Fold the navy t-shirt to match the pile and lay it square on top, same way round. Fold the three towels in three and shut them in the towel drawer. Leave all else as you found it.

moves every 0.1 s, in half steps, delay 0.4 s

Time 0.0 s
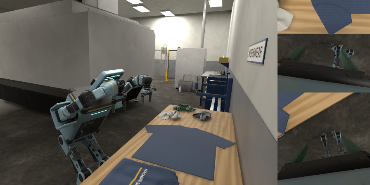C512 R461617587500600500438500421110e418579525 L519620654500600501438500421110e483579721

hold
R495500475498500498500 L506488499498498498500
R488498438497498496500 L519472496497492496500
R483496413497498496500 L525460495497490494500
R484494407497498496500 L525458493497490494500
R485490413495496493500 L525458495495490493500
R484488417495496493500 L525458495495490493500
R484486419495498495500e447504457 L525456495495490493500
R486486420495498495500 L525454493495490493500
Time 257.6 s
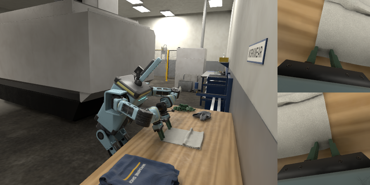C512 R550668572538591483459500409034e509603509 L572670627538591483459500409038e594602697

hold
R500508500500500502496 L500508500502500502496
hold
R500508502500500502493 L500508500502500500495
R500508502 L498508498
R502508502500500502496 L498508498502500502496
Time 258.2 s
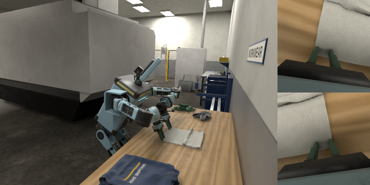C512 R550668572538591483459500409034e509603509 L572670626538591483459500409030e594602697

R502508502 L499508496
R501508504500500502495 L499508496500500502494
R503508504 L497508496
R503508506500500502494 L497508496502500500496
R503508506 L497508494
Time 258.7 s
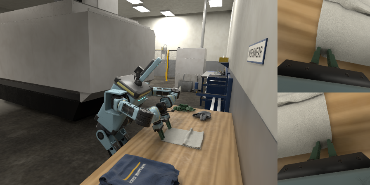C512 R551668573538591483459500409022e509603509 L572670626537591483459500409022e594602696

R503508506502500500492 L497508494502500502493
R505508509502500500492 L497508492500500502493
R503508508500500502494 L497508492
R501508506500500502494
R502508502502500502495
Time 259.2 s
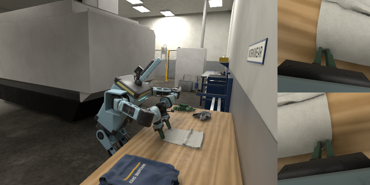C512 R551668574538591483459500409012e511603510 L571670624538591483459500409007e594602694

R500508500502500502495
R500508500502500500495
hold
hold
R502490500 L502490498
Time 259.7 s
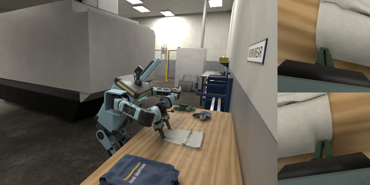C512 R552668575537591483459500409009e512603511 L571670623538591483459500409005e594603692

R506472499e502474500 L506470497
R511462495 L511458495e501468506
R511458495500500502500 L513456496500500502500e499462506
R515460494501500506500 L515460494503500506500
R517464492505500511500 L517462494507500511500
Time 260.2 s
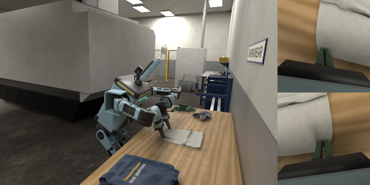C512 R552666575538591484459500409009e512603511 L571668623537591483459500409004e594602692

R521464491506500513500 L521464491506500513500
R524464489506500515500 L526464489506500515500
R528466487504500515500 L530466488506500515500
R528468487504500513500 L530468488506500513500
R519480492503500506500 L519482492
